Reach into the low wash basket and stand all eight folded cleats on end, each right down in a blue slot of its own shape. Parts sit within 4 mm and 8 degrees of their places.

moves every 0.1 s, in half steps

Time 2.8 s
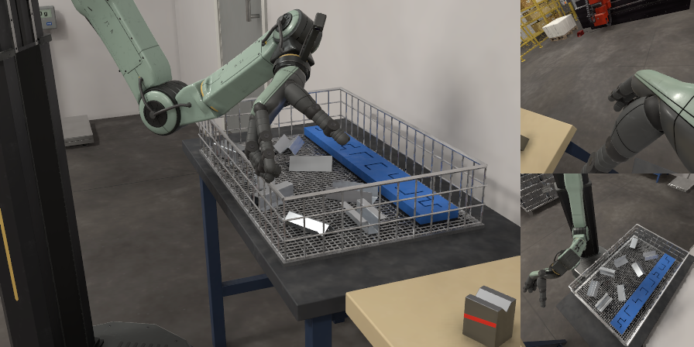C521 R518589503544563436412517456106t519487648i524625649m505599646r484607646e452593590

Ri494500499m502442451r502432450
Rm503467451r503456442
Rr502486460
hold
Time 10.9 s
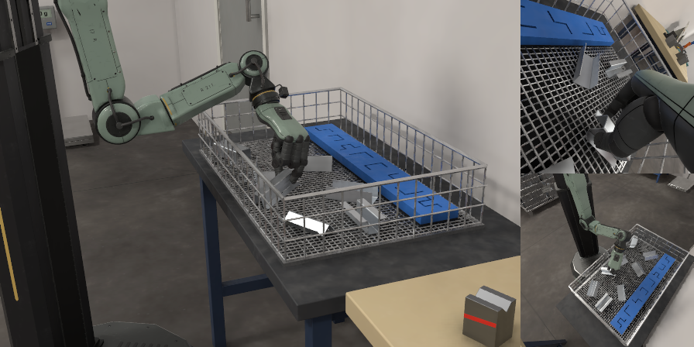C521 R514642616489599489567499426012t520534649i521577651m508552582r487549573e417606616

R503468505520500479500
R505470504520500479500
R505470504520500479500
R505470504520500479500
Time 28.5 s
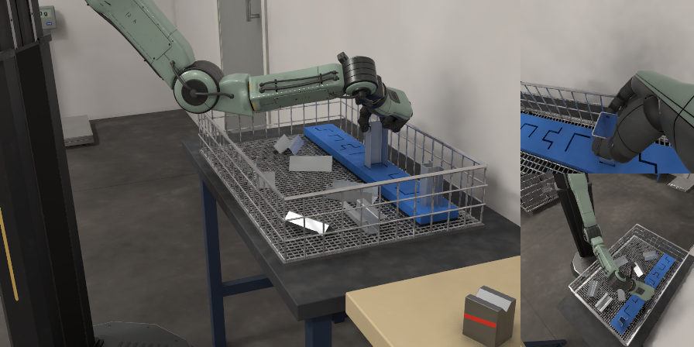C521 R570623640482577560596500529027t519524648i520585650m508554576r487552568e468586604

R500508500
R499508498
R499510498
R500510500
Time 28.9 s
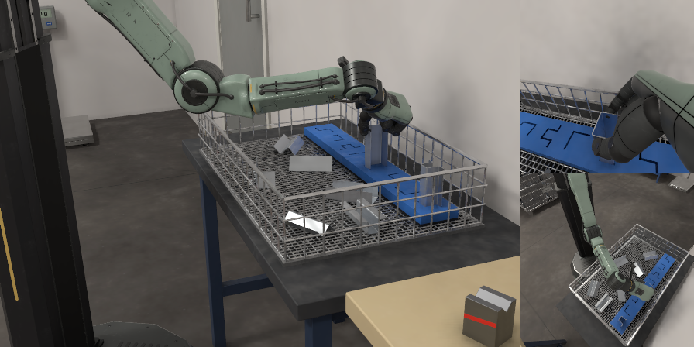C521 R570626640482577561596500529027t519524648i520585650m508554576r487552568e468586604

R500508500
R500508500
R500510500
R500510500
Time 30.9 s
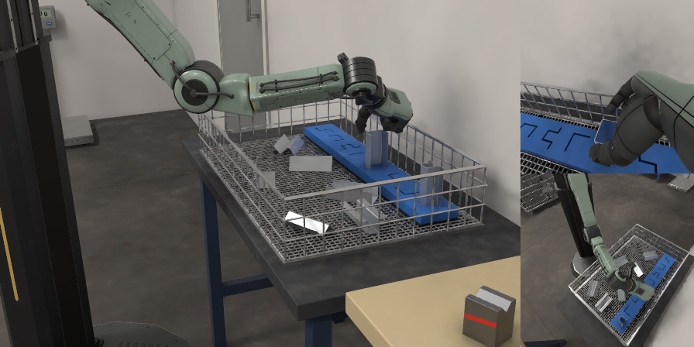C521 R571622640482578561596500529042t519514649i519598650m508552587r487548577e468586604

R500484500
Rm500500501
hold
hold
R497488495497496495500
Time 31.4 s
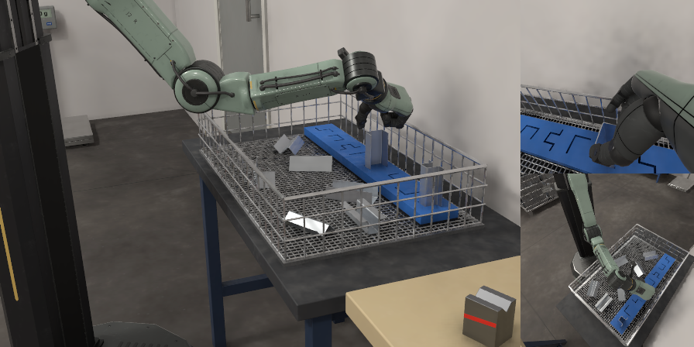C521 R571620640482577561596500529042t519514649i519598650m508552589r487549579e468586604

R493478488491494489500
R485480479483488480500
R480492470474482471500
R477502465469478467500
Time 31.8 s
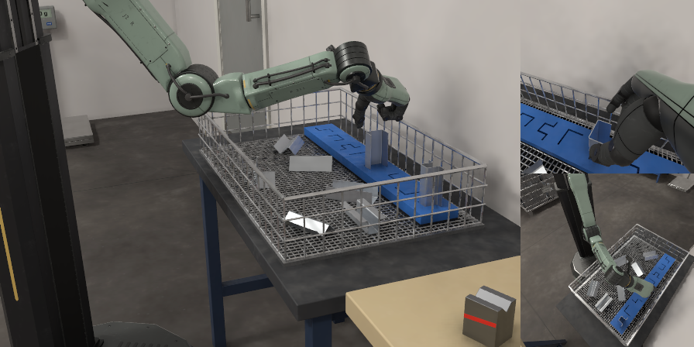C521 R568617635490587548592490538042t519514649i519598650m508552589r487549579e465589604

R475508461468476465500
R475512461467476466500
R475516461465478467500
R475522461464478470500
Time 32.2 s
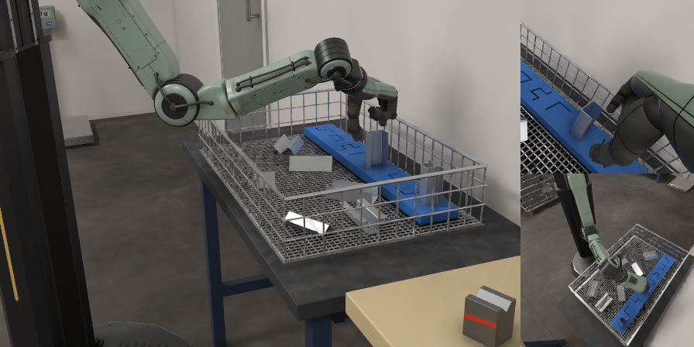C521 R563620625508597523579480558042t519514649i519598650m508552589r487549579e456594604

R475526461464476470500
R476530463462474471500
R476536463461476472500
R476540463462476474500
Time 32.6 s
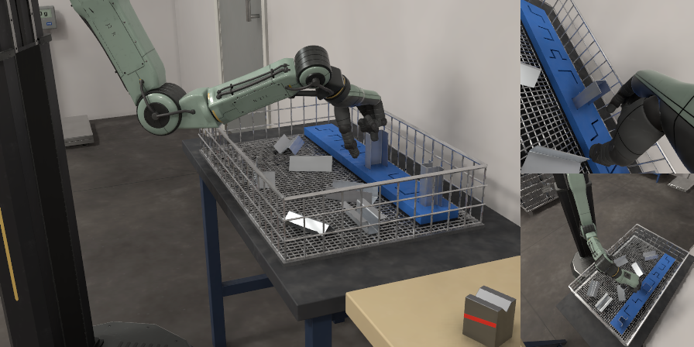C521 R558627616528596498562484577042t519514649i519598650m508552589r487549579e446599605

R475544461462476474500
R477546465464478477500
R481548472469482483500
R489544481480488489500
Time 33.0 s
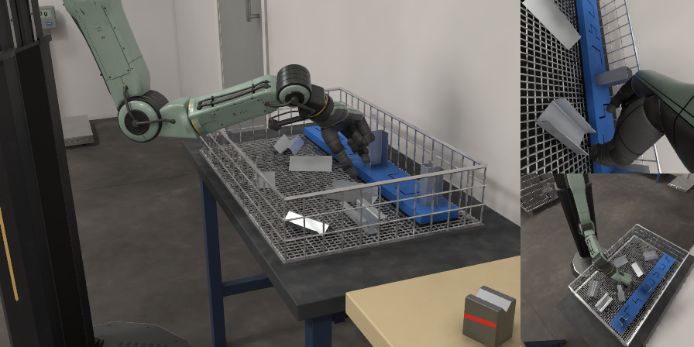C521 R554636607546586479546497589042t519514649i519598650m508552589r487549579e436602607

R495538491490494494500
R498522497
hold
R498500501
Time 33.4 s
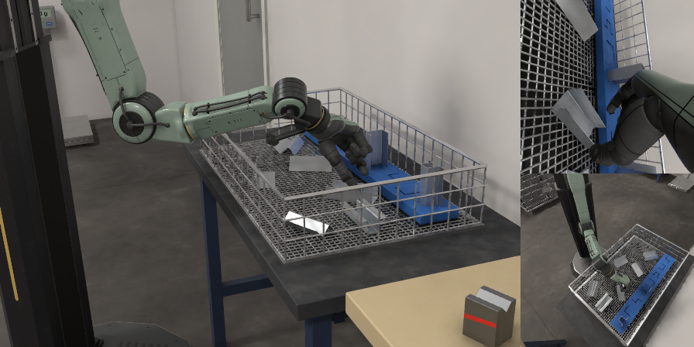C521 R554642606549584477543500590042t519514649i519598650m508552589r487549579e433603607

hold
hold
hold
R503510498499500498500
R507520496
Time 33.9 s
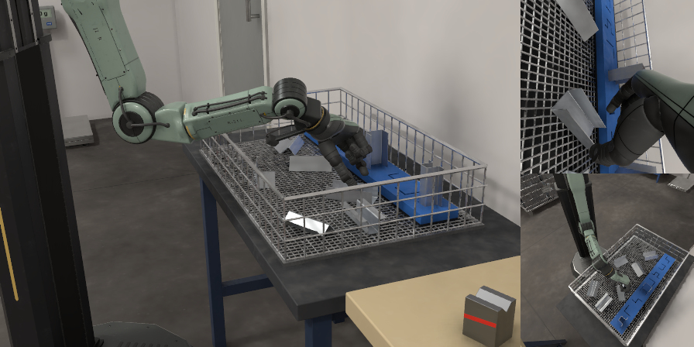C521 R554642606549584477543500590042t519514649i519598650m508552589r487549579e433603607

R509528495
R510530497
R508528498
R507522496
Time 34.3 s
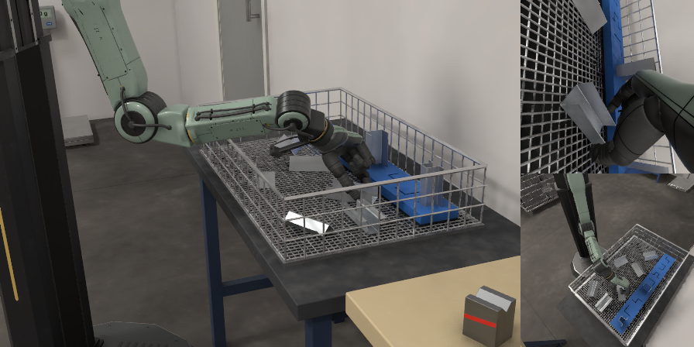C521 R556649605549584476543500590042t519514649i519598650m508552589r487549579e434602607

R505516497
R503510498
hold
hold
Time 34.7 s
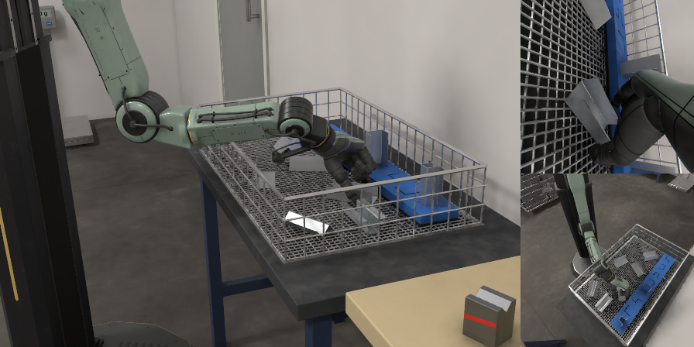C521 R557651604549584476543500590042t519514649i519598650m508552589r487549579e435602606

hold
Rt500504500i500496500
Rt500505500i500495500
Ri500495500
Rt500504500i500495500
Rt500504500i500495500
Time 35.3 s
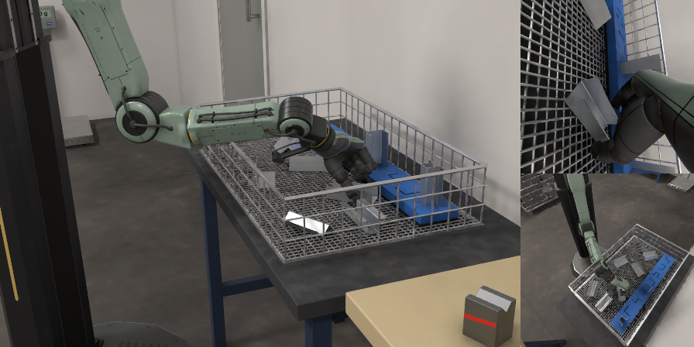C521 R557651604549584476543500590034t519519649i519592650m508552589r487549579e435602606

Ri500495500
Rt500504500i500496500
Rt500504500i500495500
Rt501504500i500501500
Rt501502500i501497500
Rt501503499i501496499m500500497r500500497
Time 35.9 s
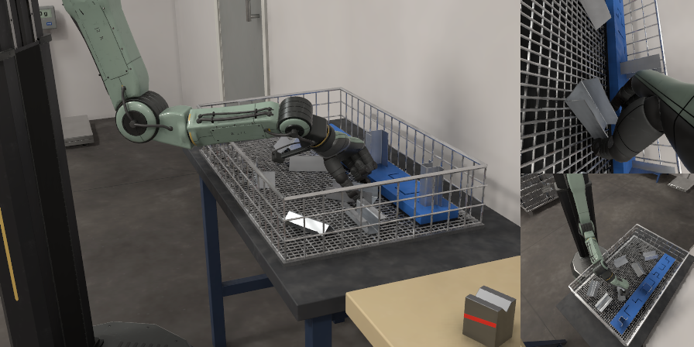C521 R557651604549584476543500590028t519524649i520589650m508552589r487549579e435602606

Rt500504499i500494499m500500496
R500498500r500500496
R498494501m500500496r500500497
R497484502r500501497
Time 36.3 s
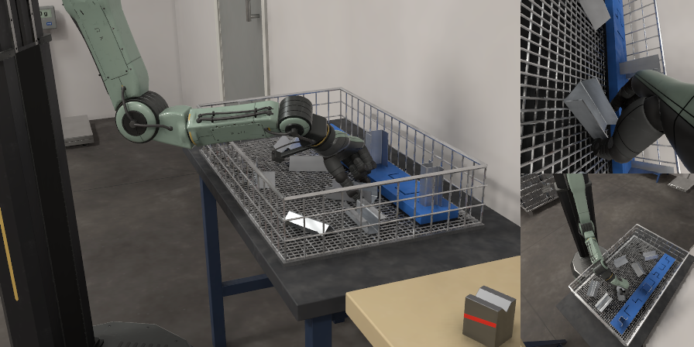C521 R556650604549584476543500590027t519524648i519588650m508552584r487549574e435602607

R495476503501500502500m500500497
R491468505503500505500
R487462505503502510500
R483462507504502511500
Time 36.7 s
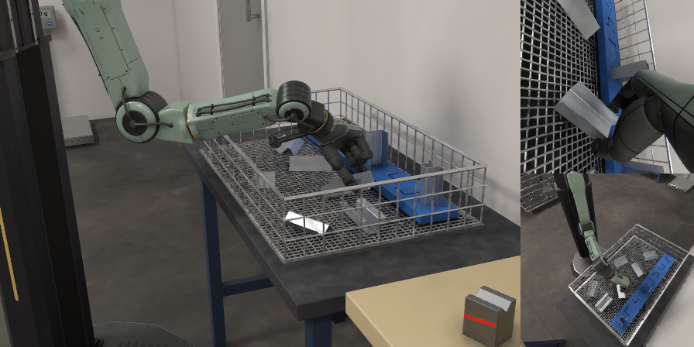C521 R554643606545586478544500590027t519524648i519588650m508552582r487550573e435602607

R482462508507500512500
R482462508507500512500
R483464507505500513500
R485464506505500513500
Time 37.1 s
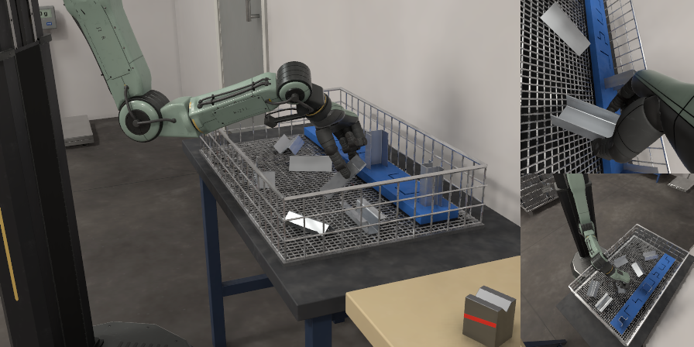C521 R549635608537591482544500590027t519524648i519588650m508552582r487550573e437602606

R490462506504500511500
R491468505504500507500
R495476503502500503500
R498484501
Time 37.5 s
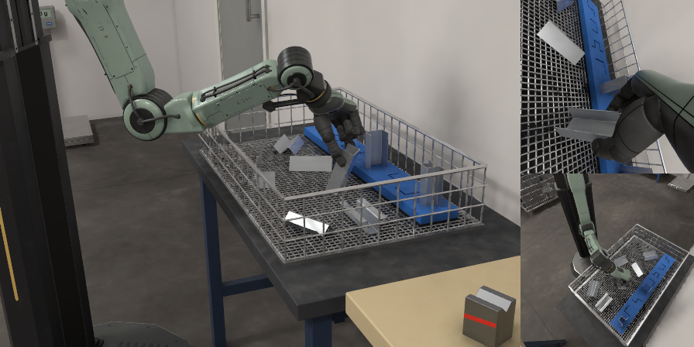C521 R548629609533593484544500590027t519524648i519588650m508552582r487550573e440601606

hold
R500498500
hold
hold
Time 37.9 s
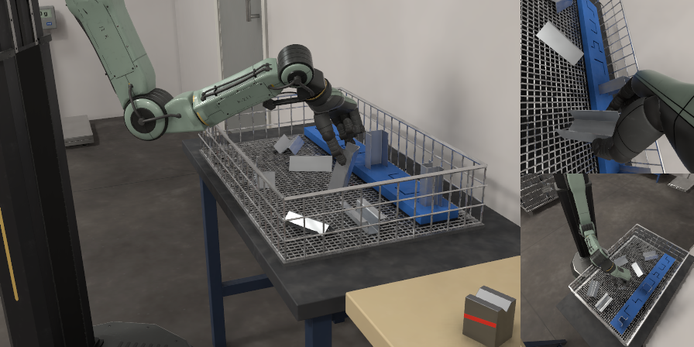C521 R548629609533593484544500590027t519524648i519588650m508552582r487550573e440601605

R500490507500498500500t500509499i501490499r500500499
R499482519499494498500t501517497i503483497m500501499
R499478538500490496500t501522495i503479495m500501497r500501497
R500476556500486496500i503479495m500500497r500501497
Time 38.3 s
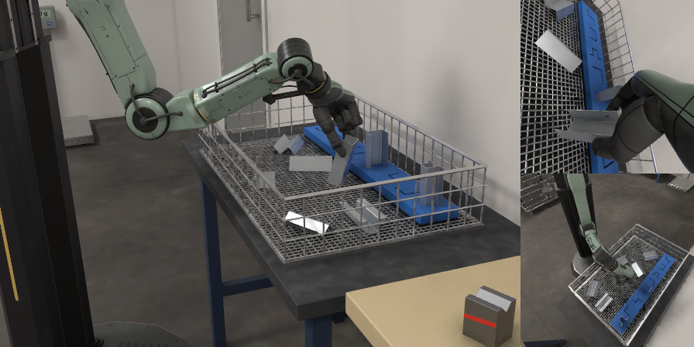C521 R548625615536592485539499592026t519525648i520586650m508553580r487550571e441601606

R498476573499480494500t501523495i503478495m500500497r500501497
R499476586499478491500m500501497r500501498
R499478593498476489500r500501498
R498480596498474489500
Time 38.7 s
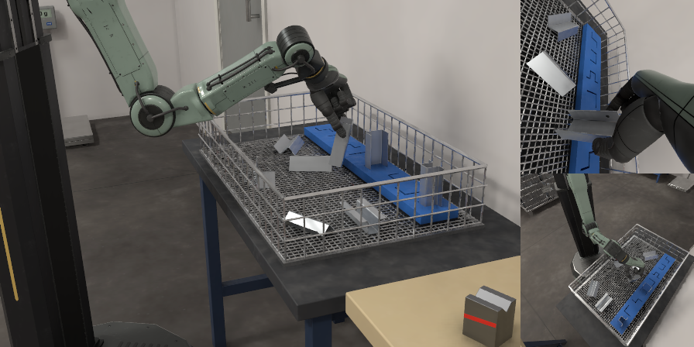C521 R548620635544589491522499598026t519525648i520586650m508554576r487552568e442600611

R498482596501474490500
R498486596501476490500
R498490596501476490500
R498492596503474489500
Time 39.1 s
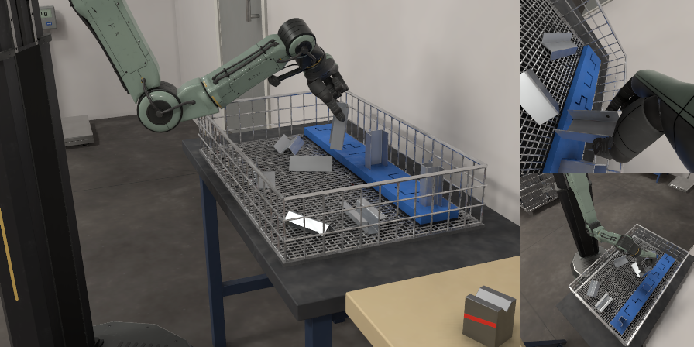C521 R548617657552586499503499600026t519525648i520586650m508554576r487552568e444600616

R499492598503474489500
R499496598503476489500
R499500598503476489500
R500504595503476489500
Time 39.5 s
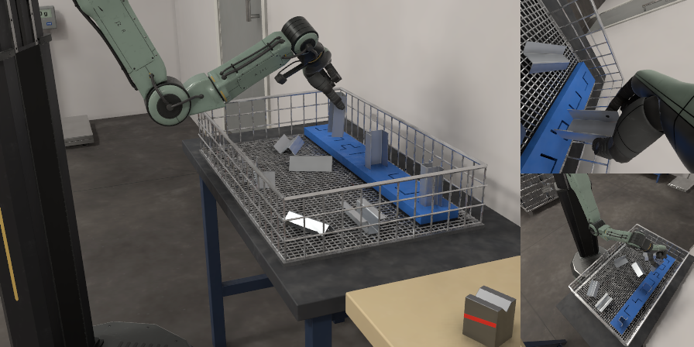C521 R549617679557581511484498599026t519525648i520586650m508554576r487552568e447598622

R499506591503478489500
R499512582503480489500
R500520567502482492500
R499528549501488495500
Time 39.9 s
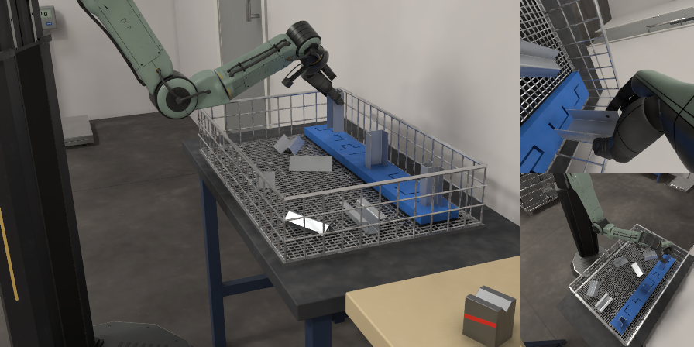C521 R549620697560577520470499595026t519525648i520586650m508554576r487552568e450596628

R501528525502494496500
R500526504
R501516497
hold
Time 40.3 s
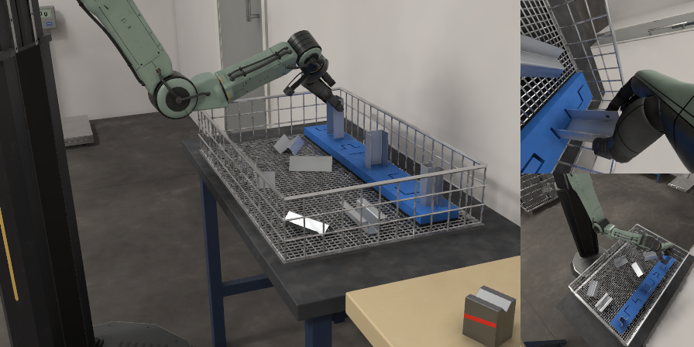C521 R549625699561576521469499595026t519525648i520586650m508554576r487552568e449596629

hold
Rt503522496
R501502497501502502500
R501504497500502504500
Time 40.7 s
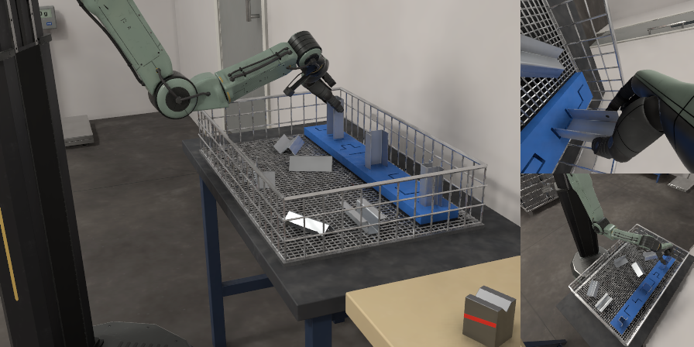C521 R549625699561577521469498595027t520525649i520586650m508554576r487552568e449596628

R502506499
R500508500
R500510500
R500508500
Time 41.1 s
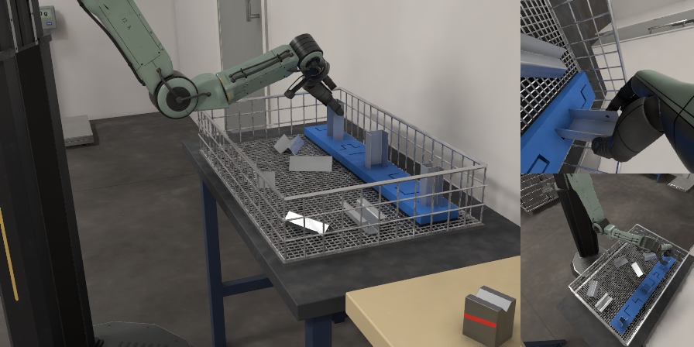C521 R550627699560577521469498595027t520525649i520586650m508554576r487552568e450596628

R500508500
R498510501
R497510499
R499508498
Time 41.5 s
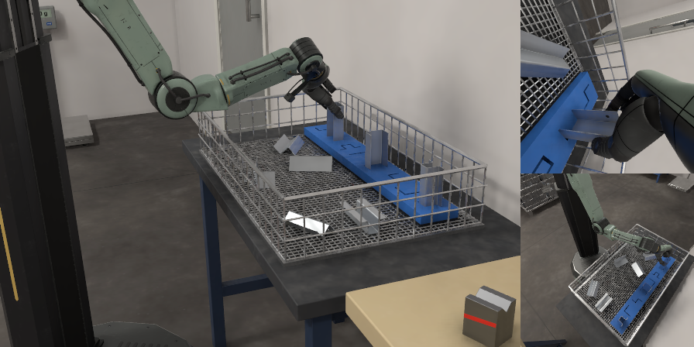C521 R549630699560578521469498595027t520525649i520586650m508554576r487552568e449596628

R500508500
R500508500
R500510500t501522495
R500510500
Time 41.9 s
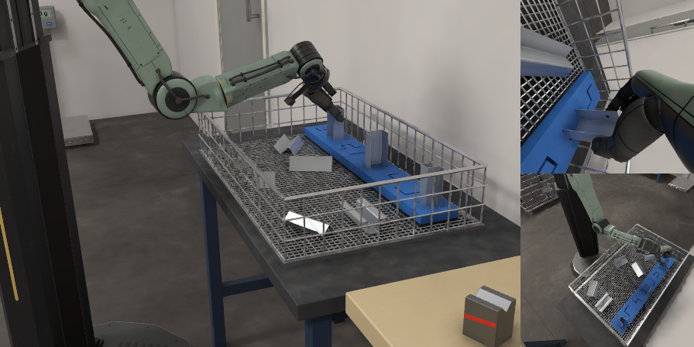C521 R550632699560577521469498595026t520525649i520586650m508554576r487552568e449596628

hold
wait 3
Rt501511498i501489498
R500500500t501500500i500499500
Rt500499500i500501500
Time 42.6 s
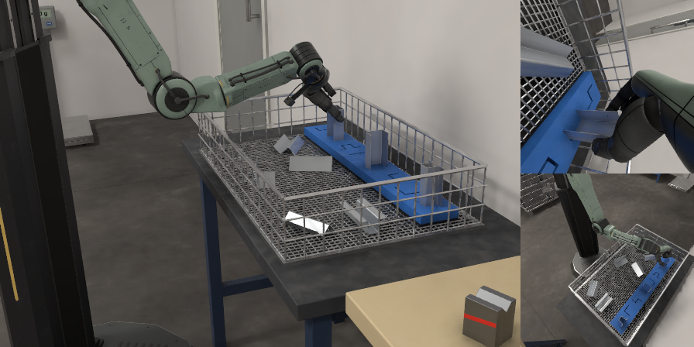C521 R549632699560577521469498595029t519523649i520588650m508554576r487552568e449596628

R500498500
R502496499t500499500i500501500
R502496499
R500492500t500495500i500504500m500500501r500500501
R500486500t500493500i500509500m500499506r500498505
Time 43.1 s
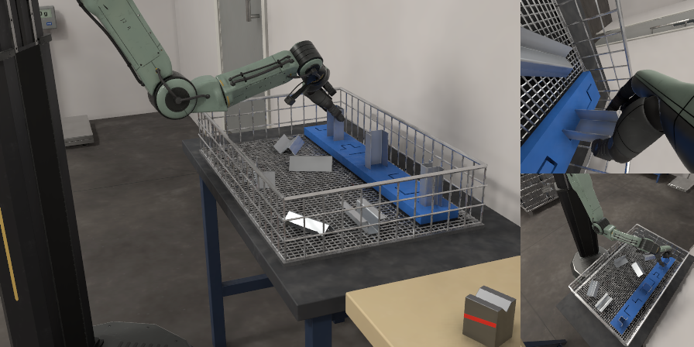C521 R550631698560578521469498595031t519522649i520589650m508554576r487552568e449596628

R500478500t500493500i500509500m500498509r500497508
R500472500i500505500m500498509r500497508
R500470500m500500507r500499506
R500472500r500500504
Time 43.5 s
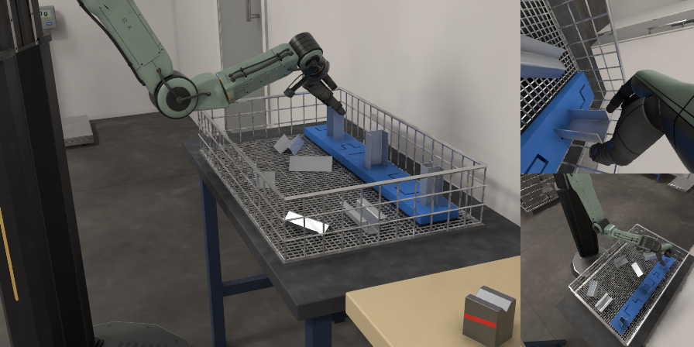C521 R550625698560577521469498595041t519515649i520598650m508552587r487548577e450596628

R500482500
Rm500500501
Rr500500501
Rm500500501
Rt500502500i500499500
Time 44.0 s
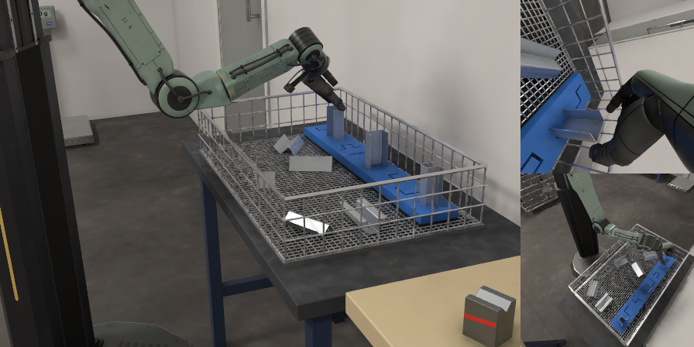C521 R550623698560577521469498595042t519514649i520598650m508553589r487548580e450595629

R492494498496498498500t500505500i500495500
R480492498493492495500t500508500i500492500
R463502496483482491500t500511500i500490500
R447516492474474487500t500511500i500489500
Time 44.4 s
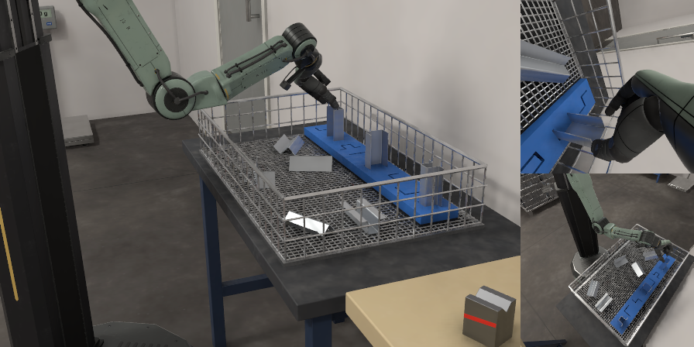C521 R544623698562576519460509591028t519524649i520589650m508553590r487548580e448596629

R437524491471470487500t501510500i501489500
R432526491469468486500t500510500i501489500
R428528488467466487500t500510500i500494500
R428528488469466486500t500504500i500494500
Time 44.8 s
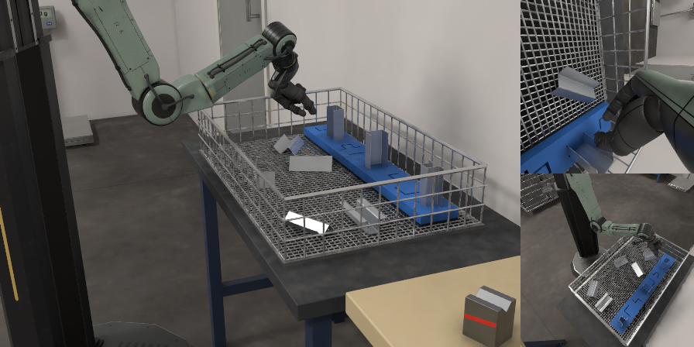C521 R528629695566573518442534574010t519536649i520577650m508553590r487548580e440600629

R428528488469466486500t500504500
R427528489468464489500t501503499i501495499
R427528489468464489500t501509497i502490497m500500497r500500497
R429530490468466489500t500501500i500499500m500499500r500499500
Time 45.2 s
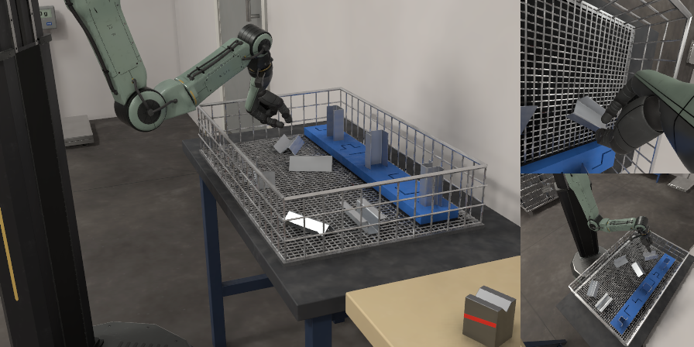C521 R512635693568571519430556545000t520542647i522569649m508553588r487548578e430603627

R437528491472470491500i499503501m500500501r500500501
R446528490477474492500
R465530495486484496500
R483528498493492500500
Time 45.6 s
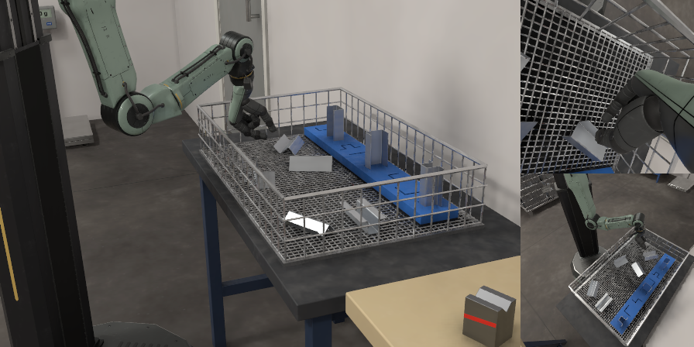C521 R502641692569570520427564524005t520539649i521574650m508553590r487548580e423604625

R495518499
hold
hold
hold
R506506499
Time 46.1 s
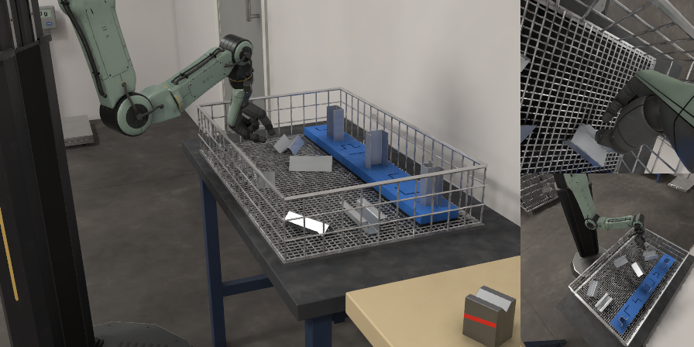C521 R502643692568570520427564523005t520539649i521574650m508553590r487548580e422604625

R515514498
R521522500499498498500
R523524500
R521520500500500500500
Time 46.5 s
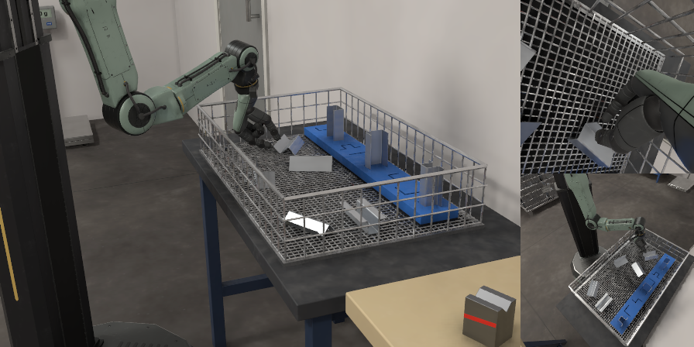C521 R506647691568570520427565522005t520539649i521574650m508553590r487548580e424604625

R516516500
R510512501
R507508500
hold
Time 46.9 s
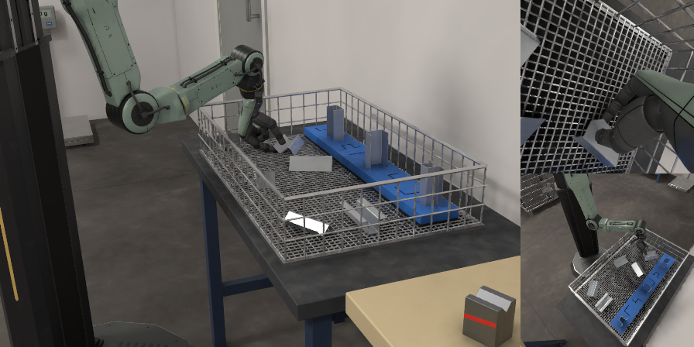C521 R509650692568570520427564523005t520539649i521573650m508553590r487548580e426604626

hold
hold
Rt500504500i500497500
Rt500506500i501496500
Ri501495500
